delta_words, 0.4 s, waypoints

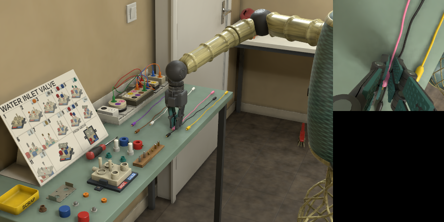R 38 886 1848, 0 100 0, 90 0 -44, 10. Base. Camera 906, 0 41 91, 100 0 0

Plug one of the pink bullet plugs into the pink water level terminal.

R left 10 up 40 away 10 tipaway 5 ccw 4 close 10 B500500500
